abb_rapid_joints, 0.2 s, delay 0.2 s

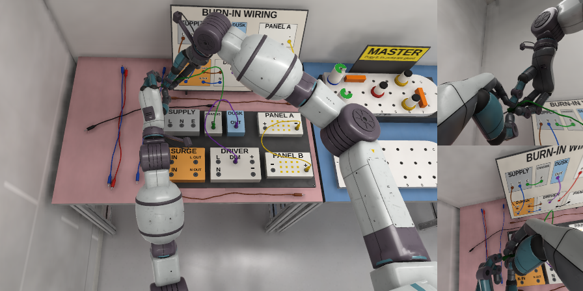R joints 93 14 -70 64 82 -83 102, 836 117 318, -25 73 -63, 56 -43 -71, 0, tips 20 46 153, 34 69 155, 8 64 154. L joints 32 7 -6 105 8 -26 27, 845 139 303, 83 -37 -42, -52 -26 -81, 11, tips 24 -36 133, 26 -81 135, 9 -55 92. Torso joints 552. Base. Camera 216 198 1201, 38 -18 -91, -28 -96 7
T_ROB_R: MoveAbsJ [92.7,14.4,-69.5,64.3,81.9,-83.3,101.8], vmax, fine, tool0;
T_ROB_R: g_MoveTo 0.4;
T_ROB_R: Set_thumb [20.5,46.1,153.0];
T_ROB_R: Set_index [34.3,69.3,155.1];
T_ROB_R: Set_middle [8.3,64.5,153.5];
T_ROB_L: MoveAbsJ [32.3,7.0,-6.2,104.5,7.6,-26.1,27.4], vmax, fine, tool0;
T_ROB_L: g_MoveTo 10.9;
T_ROB_L: Set_thumb [24.4,-36.3,133.0];
T_ROB_L: Set_index [25.9,-80.5,135.2];
T_ROB_L: Set_middle [9.0,-54.6,92.2];
Set_torso [551.8];
Set_base [0.0,0.0,0.0];

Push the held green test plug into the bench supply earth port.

T_ROB_R: MoveAbsJ [93.1,15.8,-70.2,66.0,81.0,-83.7,96.9], vmax, fine, tool0;
T_ROB_R: g_MoveTo 0.0;
T_ROB_R: Set_thumb [22.0,52.7,151.2];
T_ROB_R: Set_index [33.1,63.8,153.2];
T_ROB_R: Set_middle [8.4,62.2,152.1];
T_ROB_L: MoveAbsJ [28.7,11.1,-4.5,109.6,7.5,-31.0,30.9], vmax, fine, tool0;
T_ROB_L: g_MoveTo 11.1;
T_ROB_L: Set_thumb [24.8,-35.6,132.8];
T_ROB_L: Set_index [25.7,-81.2,135.2];
T_ROB_L: Set_middle [8.0,-54.6,93.2];
Set_base [0.1,-0.1,0.0];
